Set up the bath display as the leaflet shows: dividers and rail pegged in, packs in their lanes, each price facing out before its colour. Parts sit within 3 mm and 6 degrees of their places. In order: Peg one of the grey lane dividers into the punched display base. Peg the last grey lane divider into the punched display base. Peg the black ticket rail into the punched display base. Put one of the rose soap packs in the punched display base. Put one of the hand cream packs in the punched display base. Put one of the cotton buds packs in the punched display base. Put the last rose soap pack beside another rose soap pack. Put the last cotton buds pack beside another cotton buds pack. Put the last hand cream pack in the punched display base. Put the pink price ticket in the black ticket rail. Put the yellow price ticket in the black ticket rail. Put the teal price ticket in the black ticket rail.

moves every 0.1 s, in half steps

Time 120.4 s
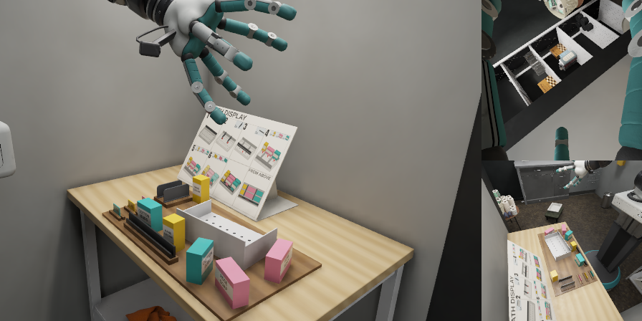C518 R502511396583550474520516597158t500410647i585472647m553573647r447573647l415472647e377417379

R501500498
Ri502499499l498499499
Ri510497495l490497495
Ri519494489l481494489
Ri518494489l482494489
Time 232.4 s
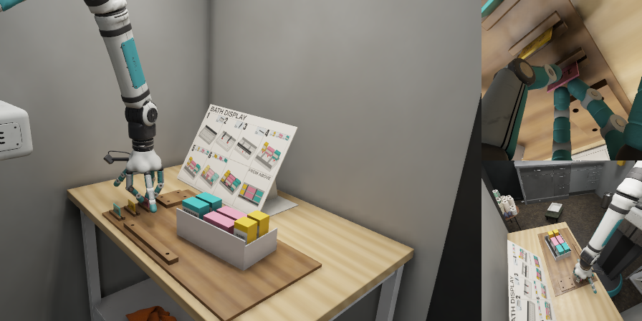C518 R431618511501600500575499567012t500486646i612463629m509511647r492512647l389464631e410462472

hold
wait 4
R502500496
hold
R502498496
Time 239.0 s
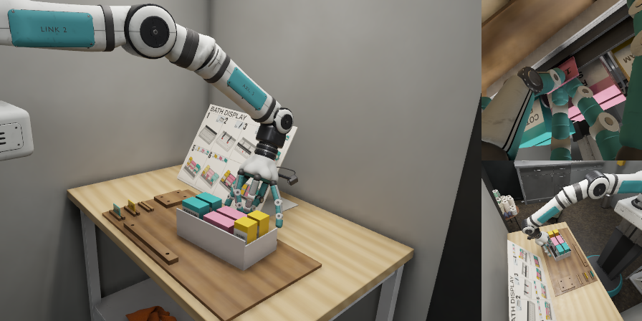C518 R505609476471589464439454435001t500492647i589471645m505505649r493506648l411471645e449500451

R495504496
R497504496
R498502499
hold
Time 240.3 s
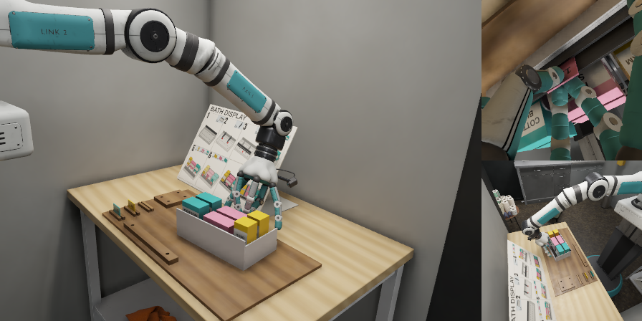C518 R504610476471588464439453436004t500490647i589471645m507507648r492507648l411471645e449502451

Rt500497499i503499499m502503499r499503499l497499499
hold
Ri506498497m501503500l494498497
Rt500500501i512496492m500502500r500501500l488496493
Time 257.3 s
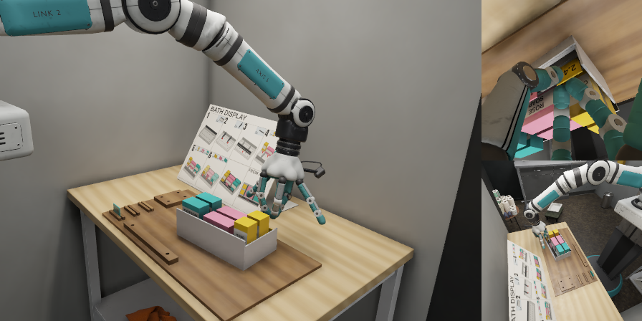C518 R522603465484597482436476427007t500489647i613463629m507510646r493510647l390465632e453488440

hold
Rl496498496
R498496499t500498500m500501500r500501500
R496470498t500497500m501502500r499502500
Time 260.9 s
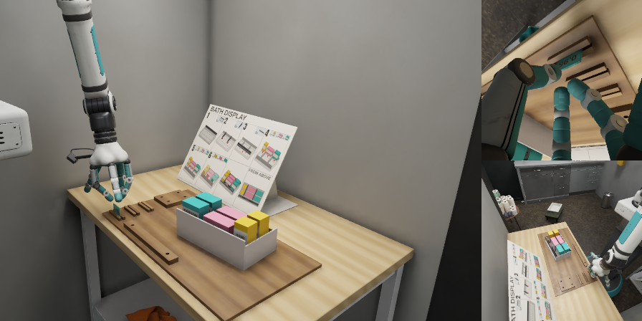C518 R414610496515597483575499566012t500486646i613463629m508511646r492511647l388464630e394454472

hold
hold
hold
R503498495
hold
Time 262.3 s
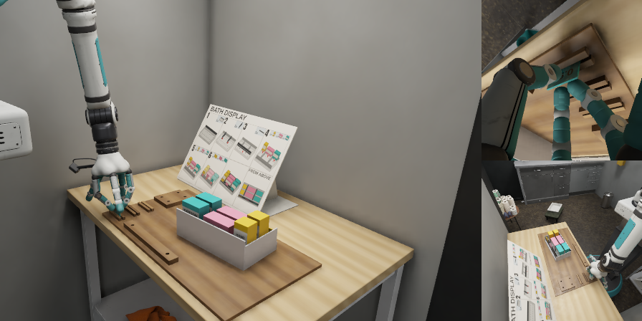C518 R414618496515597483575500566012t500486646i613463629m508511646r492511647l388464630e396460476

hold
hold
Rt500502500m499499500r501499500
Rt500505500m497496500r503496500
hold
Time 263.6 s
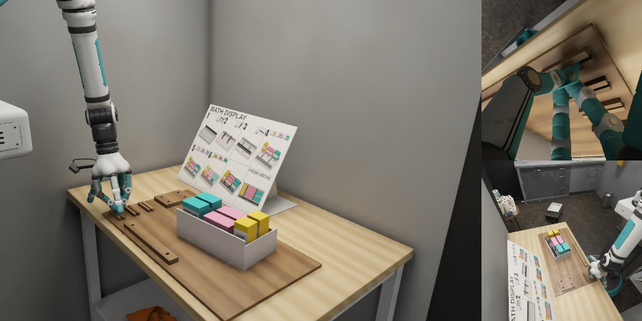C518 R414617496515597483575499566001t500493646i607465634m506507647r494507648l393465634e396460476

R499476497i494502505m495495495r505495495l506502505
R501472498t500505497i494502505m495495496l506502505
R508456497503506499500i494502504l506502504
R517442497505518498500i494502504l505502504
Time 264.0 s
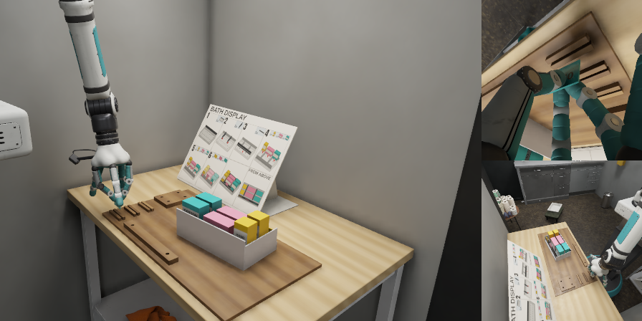C518 R415610496515598484577498563001t500493646i600468639m506507647r494507647l400467640e395454472

R532436493512536497500i494502504l503501502
R545438493520552494500i494502504l503501502
R553450492524560491500l500500499
R553462490526560492500i498501501
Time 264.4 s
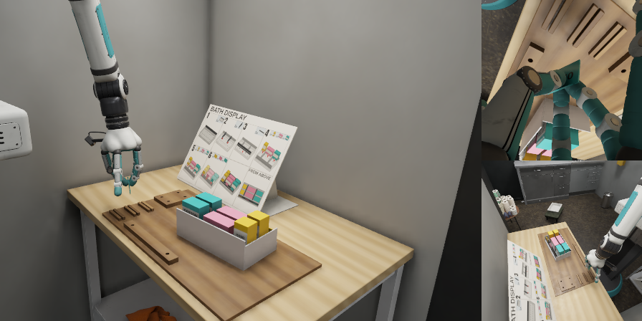C518 R425598495515599493595487528001t500493646i594470643m506507647r494507647l405469643e399444462

R553470492527560495500
R553474492528560498500
R554478493527562499500i499500500l496499497
R555480491524562500500i498500501
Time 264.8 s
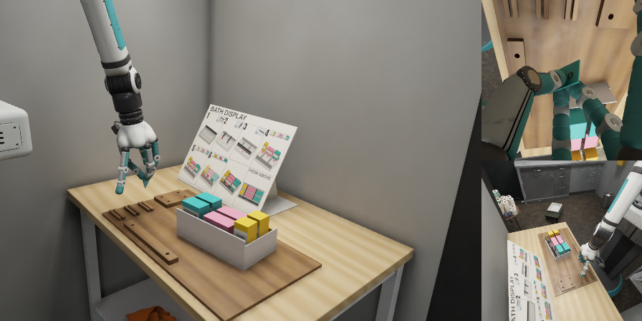C518 R437593494516598506597485480001t500493646i593470643m506507647r494507647l405469643e404439454

R555482491522562506500i498500501
R554484493520562509500i497501501
R556484493516562512500i498501501
R556486493515562516500
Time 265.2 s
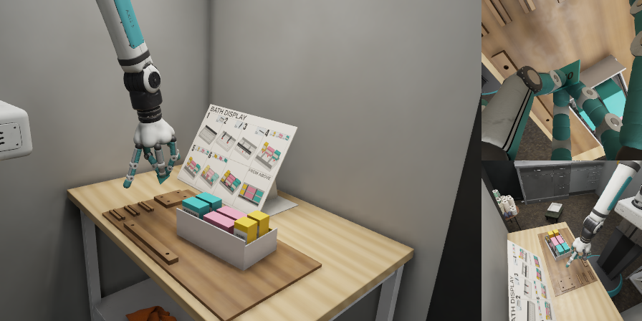C518 R449590493513598512577498437001t500493646i591471645m506507647r494507647l406470644e409438449

R557488492511562519500i499500500
R557490492506562520500
R554490493500562522500
R554492494495560524500
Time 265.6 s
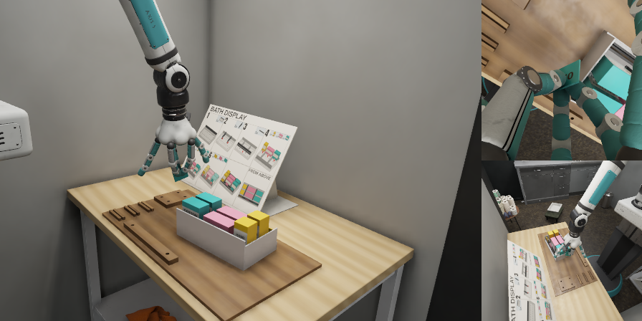C518 R460588492503599511540509409001t500493646i589471645m506507647r494507647l406470644e417441446

R554494494491560524500
R554496494488560525500
R554494494484558525500
R554496494479556525500
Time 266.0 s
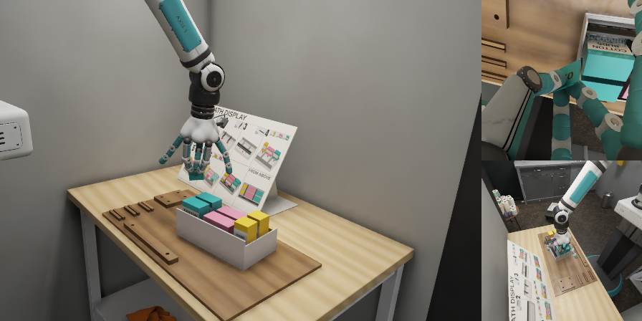C518 R472587491487599503495502400001t500493645i589471645m506507647r494507647l406470644e426448446

R551498495475556524500
R551498495474556523500
R551498495472556522500
R549502495468554520500
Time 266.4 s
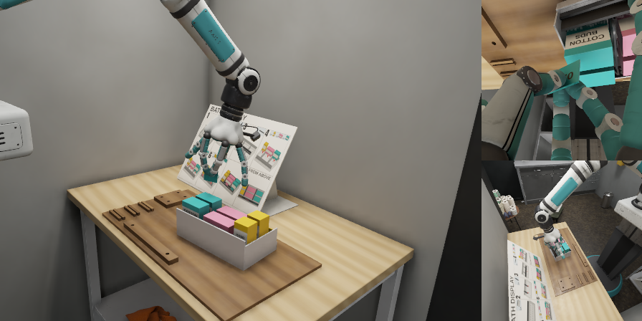C518 R482587491468595492456478413001t500493645i589471645m506507647r494507647l406470644e436461448

R547514494470548517500
R540532495475542510500
R521560497486526507500
R505580498
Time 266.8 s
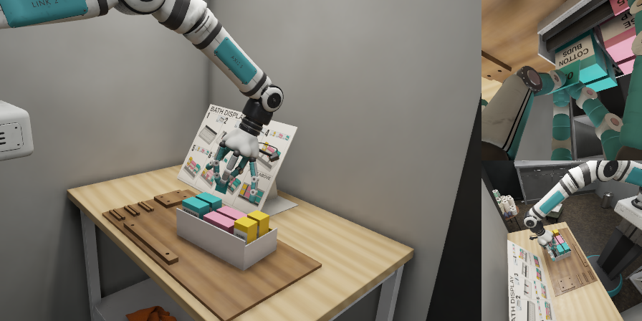C518 R489597490458590487439462431001t500493645i589471645m506507647r494507647l406470644e445480451

R499576497
R498556499
R498528499
hold
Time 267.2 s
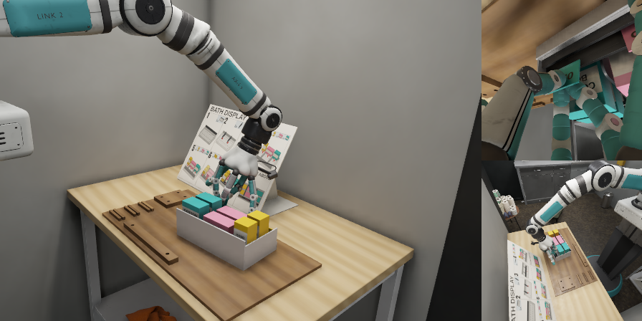C518 R489607490458590487439462430001t500493645i589471645m506507647r494507647l406470644e447490452

R499498497
hold
hold
R496504498497500501500
R494508499495498502500
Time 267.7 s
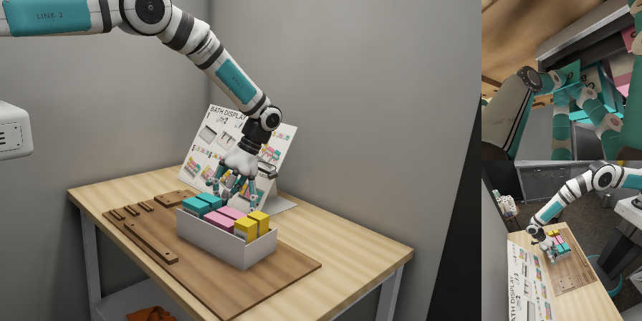C518 R489607490458590487439462431001t500493645i589471645m506507647r494507647l406470644e447490452

R494510499495498502500
R494510499495498502500
R495510497
R496508498497500501500
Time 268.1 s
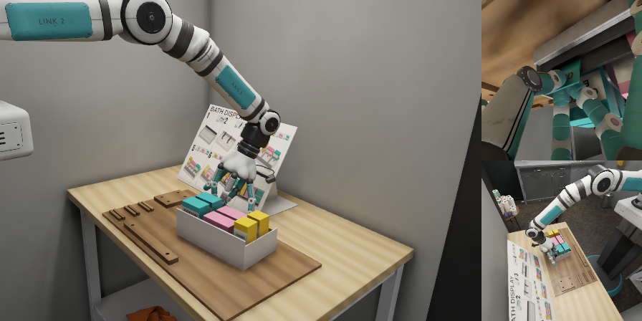C518 R488610490457589483441458431001t500493645i589471645m506507647r494507647l406470644e447494453

R499504497
R499504497
R499502497
hold
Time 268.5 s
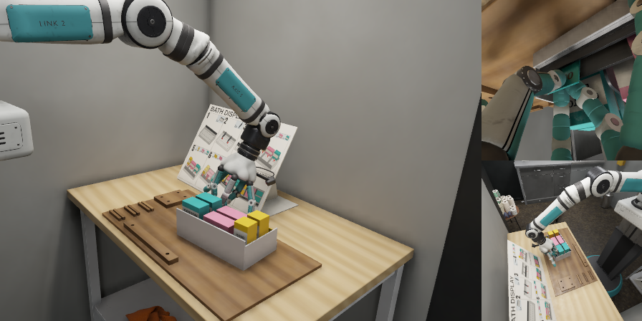C518 R488611490457589482441458432001t500493645i589471645m506507647r494507647l406470644e447496453

hold
hold
hold
R496498498
hold
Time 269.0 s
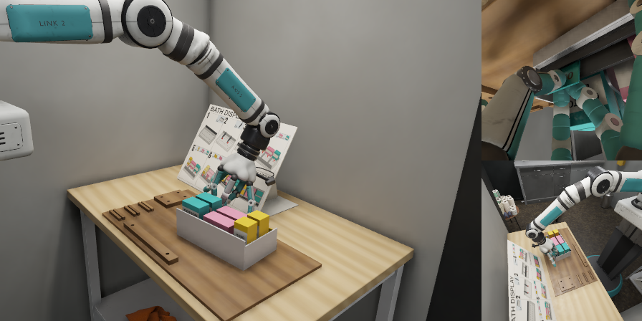C518 R488611490457589482441458432001t500493645i589471645m506507647r494507647l406470644e447496453

hold
hold
R498498499t500502499m497497498r503497498l497499498
R500498500t500501500m500499500r500499500l499500500
Rt500499500m500501500r500501500
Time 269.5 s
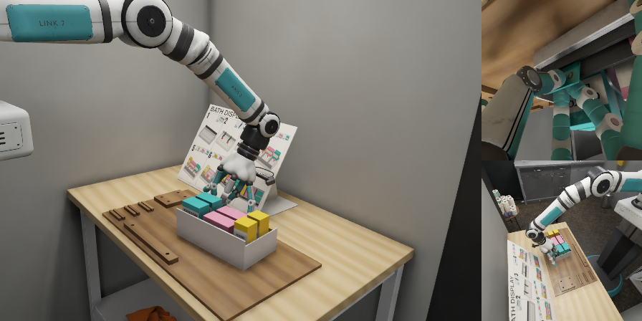C518 R488611490457589482441458432002t500493646i589471645m507508648r494508647l406470644e447496453

Rm500501500r500501500
Rt500499499m500501499r499501499
Rt500499499i502500499m501501499
Rt500498500i504499498l497499498
Rr500501500
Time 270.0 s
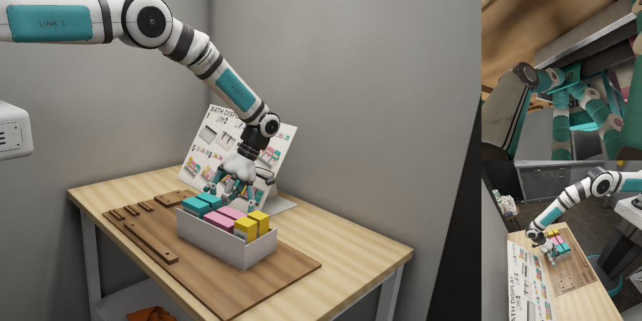C518 R488611490457589482441458432006t500490645i592470644m508509647r492509647l404469643e447496454

R499496497i510497495m500501500l492497494
R501488498503500499500t500499501i512496493m499500500l490497493
R503480499505500498500t500499501i513496491l491497493
R503476499505502498500t500499501i512496491r501500500l491497493
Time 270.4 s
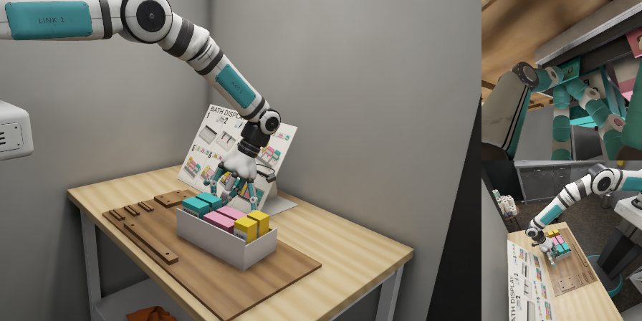C518 R488609490458589484440460431007t500489646i604466636m508510647r492510647l394466635e447493453

R503476499506502496500i509497493
R506480505510502494500i506498495l496498497
R512484512513500491500l496499497
R516492517514500489500l496499496
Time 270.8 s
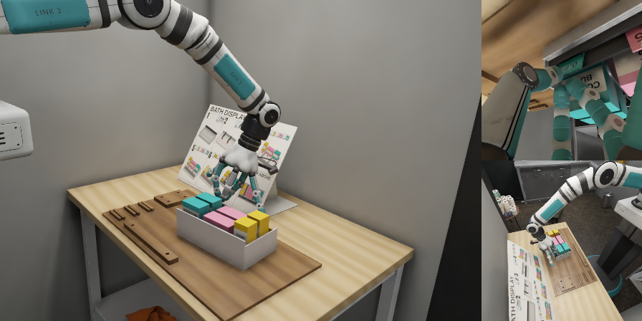C518 R490605492463592492438468428008t500489647i612464630m508510647r493510647l389464631e446487452

R516498517515500487500i501500499l497499497
R508512511l497499497
R503522504504500495500
R495522496i502499498
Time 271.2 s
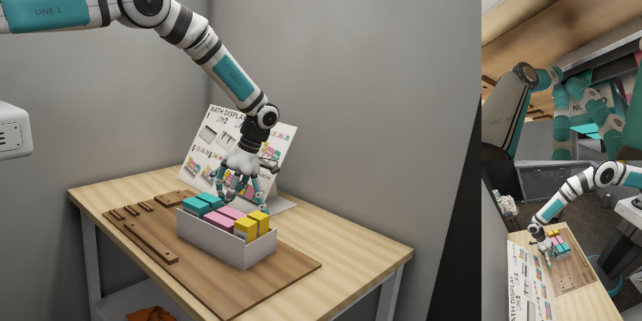C518 R492609495467594497436476427008t500489647i611464631m508510647r493510647l389464631e446486451

R492514489
R491506487
R489502486i501500499
R492496489
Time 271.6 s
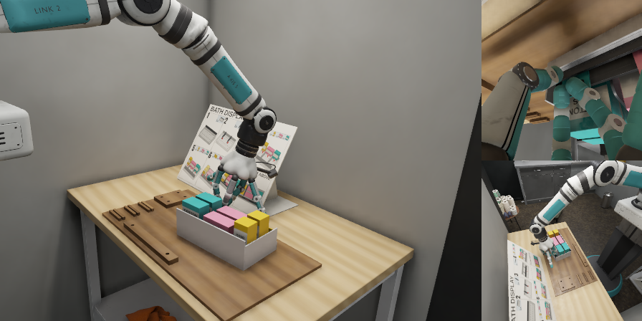C518 R491610492468595497436476427008t500489647i613463629m508510647r493510647l388464630e446485451

R495492496
R500482500
R500476500
R499470497
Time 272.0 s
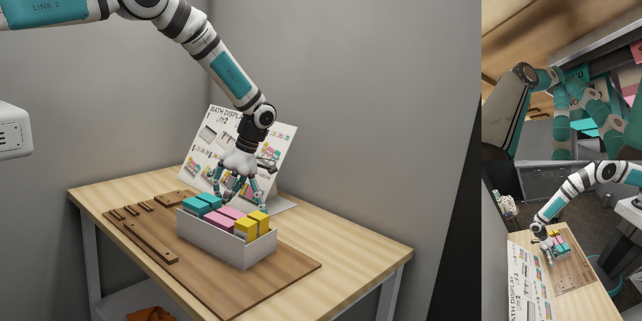C518 R491607492468595497436476427008t500489647i613464629m508510647r493510647l388464630e446483451

R497468496
R497478496
hold
hold
hold
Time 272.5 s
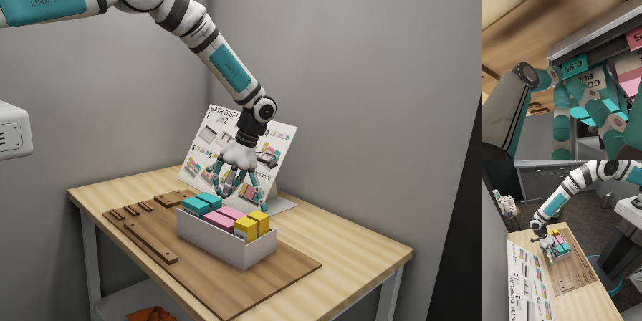C518 R490603492468595497436476427008t500489647i613464629m508510647r493510647l388464630e445479450

R500462500t500497500m501502500r499502500
R503424499t500493500m503505500r497505500
R505402498502498496500t500490500m505508500r495508500
R510398498503494495500t500489500m506509500r493509500
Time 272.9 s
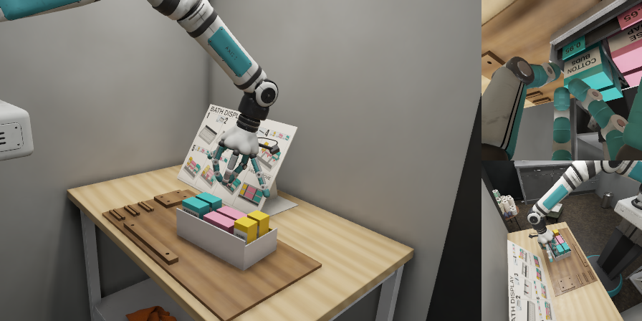C518 R491591492469595498436477426017t500482647i613464629m510513647r491513647l388464630e442470448

R518394500504490491500t500489500m507510500r493510500
R526396501506488487500t500489500m507510500r493510500
R537400502508484484500t500489500m507510500r493510500
R546406502508480479500t500489500m507510500r493510500
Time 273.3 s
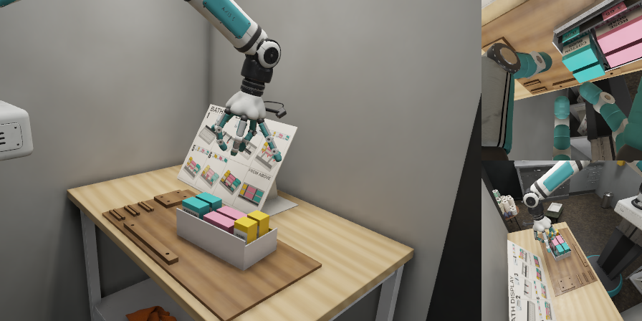C518 R497569493478598499442487420045t500469647i613464629m518524647r482525647l388464630e436458444

R558418503509474471500t500489500m507510500r492510500
R569430504510468465500t500489500m507510500r493510500
R577454506509464462500t500489500m507510500r493510500
R577476506507464461500t500489500m507510500r493510500
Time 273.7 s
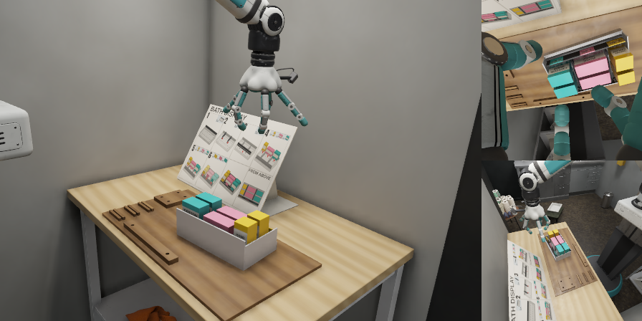C518 R513554494502600504460504408073t500455647i613464629m526536647r474536647l388464630e433451441

R549492503503478475500t500489500m507510500r493509500
R516496499502492490500t500488500m507510500r493509500
Rt500488500m507510500r493510500
Rt500489500m507510500r493510500
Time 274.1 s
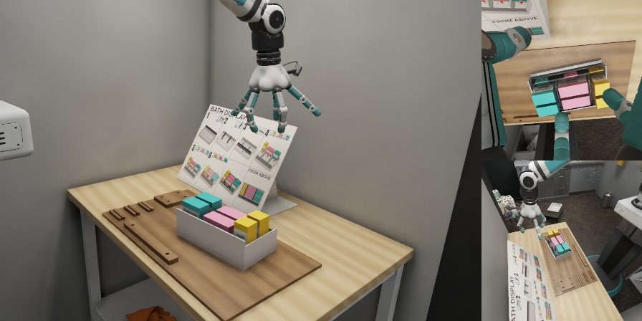C518 R519553495512599507471510405102t500440647i613464629m534548647r466547647l388464630e433450440

Rt500489500m507509500r493510500
R498500499t500489500m507509500r493510500
R498502499t500489500m507509500r493509500
Rt500489500m507510500r493509500
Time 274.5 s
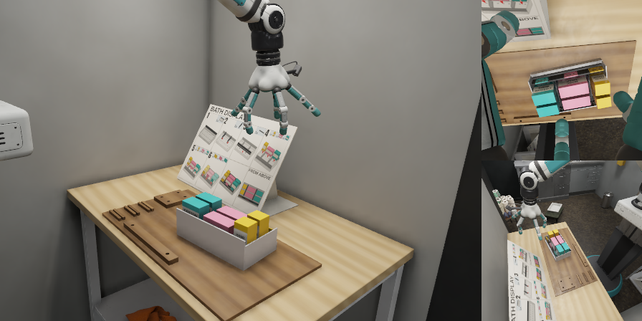C518 R519554495512599507471510405130t500426647i613464629m543559647r457559647l388464630e433450440

Rt500489500m507510500r493509500
Rt500489500m507509500r493509500
Rt500492500m506507500r494508500
Rt500495500
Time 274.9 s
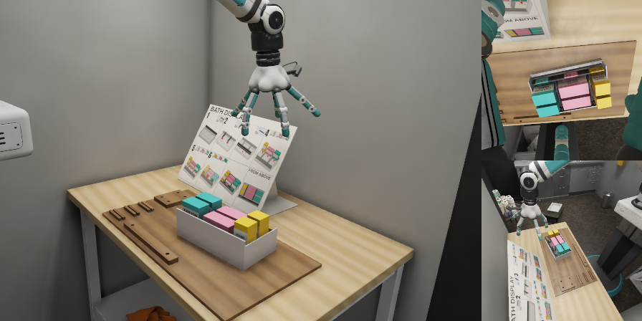C518 R519554495512599507471510405158t500412647i613464629m552571647r448571647l388464630e433450440

Rm501502500r499502500
hold
hold
hold
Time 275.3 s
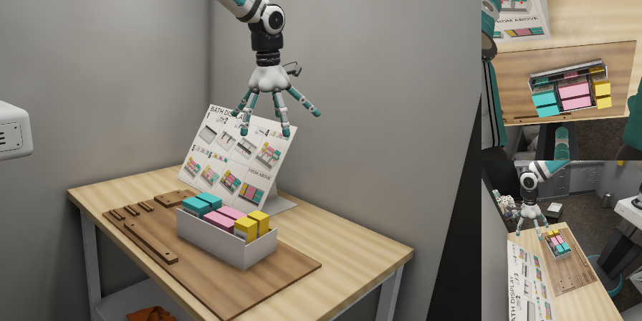C518 R519554495512599507471510405158t500410647i613464629m553573647r447573647l388464630e433450440

hold
hold
hold
hold
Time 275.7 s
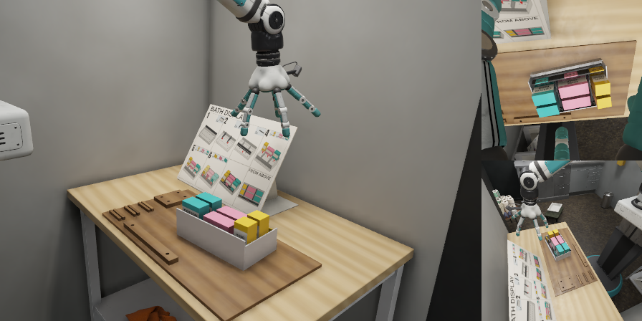C518 R519554495512599507471510405158t500410647i613464629m553573647r447573647l388464630e433450440

done
